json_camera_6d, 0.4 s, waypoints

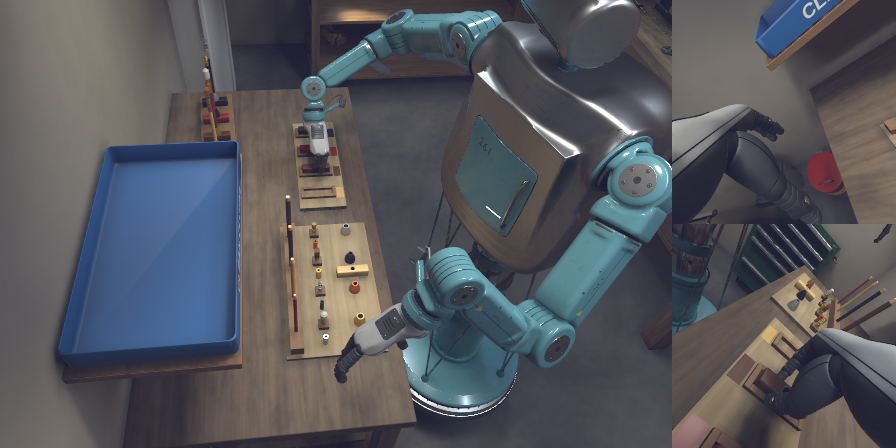R -46 -168 1515, -4 62 79, 10 78 -61, 11, tips 16 28 125, 16 62 125, 6 45 63. L 61 222 870, -4 63 77, 90 -31 30, 96, tips 15 12 123, 21 -106 124, 4 -106 125. Base. Camera 1104, 4 -63 -77
{"right": {"position": [-0.046, -0.168, 1.515], "rotation": [0.993, -0.055, 0.100, 0.105, 0.785, -0.611], "gripper": 0.011, "thumb": [0.016, 0.028, 0.125], "index": [0.016, 0.062, 0.125], "middle": [0.006, 0.045, 0.063]}, "left": {"position": [0.061, 0.222, 0.870], "rotation": [-0.425, -0.709, 0.562, 0.904, -0.308, 0.295], "gripper": 0.096, "thumb": [0.015, 0.012, 0.123], "index": [0.021, -0.106, 0.124], "middle": [0.004, -0.106, 0.125]}, "base": [0.000, 0.000, 0.000]}

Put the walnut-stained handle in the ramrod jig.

{"right": {"position": [-0.046, -0.172, 1.512], "rotation": [0.993, -0.054, 0.101, 0.105, 0.786, -0.609], "gripper": 0.025, "thumb": [0.016, 0.019, 0.124], "index": [0.016, 0.077, 0.125], "middle": [0.006, 0.045, 0.069]}, "left": {"position": [0.060, 0.222, 0.871], "rotation": [-0.425, -0.709, 0.563, 0.904, -0.308, 0.295], "gripper": 0.096, "thumb": [0.015, 0.012, 0.123], "index": [0.021, -0.106, 0.124], "middle": [0.004, -0.106, 0.125]}, "base": [0.000, 0.000, 0.000]}
